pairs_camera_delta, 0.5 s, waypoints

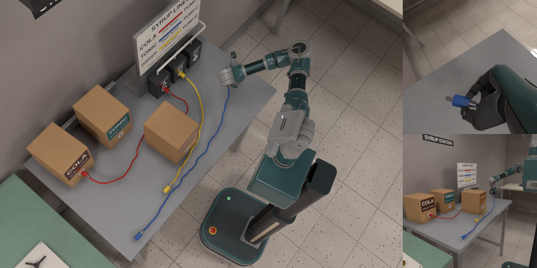R 131 -296 1870, -39 -25 88, 89 15 44, 4, tips 14 34 123, 16 61 124, 6 45 62, -10 43 55, -22 42 50. Base. Camera 1665, 9 -40 -91

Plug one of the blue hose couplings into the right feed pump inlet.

position x=-51 y=-27 z=+17 rotation rx=-0.1 ry=-15.3 rz=-15.4 grip=-4 thumb thumb_x=+5 thumb_y=+31 thumb_z=-14 index index_x=+6 index_y=-29 index_z=-14 middle middle_x=+0 middle_y=+0 middle_z=+0 ring ring_x=+0 ring_y=-1 ring_z=+0 little little_x=+1 little_y=-1 little_z=+1 | base forward=+0 left=+0 turn_left=+0.0
